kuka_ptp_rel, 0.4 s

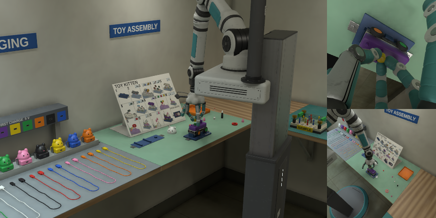R joints 41 53 118 -1 10 87, 369 -269 98, -1 0 -100, -61 -79 0, 9, tips 0 -12 146, 89 -29 145, 8 10 147, -8 10 147, -89 -29 145. Torso joints 871. Base. Camera -467 1634 811, 45 -84 -30, -88 -48 0

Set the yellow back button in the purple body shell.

PTP_REL {A1 -0.02, A2 2.10, A3 -1.11, A4 -0.05, A5 -0.99, A6 0.07}
GRIP(0.0)
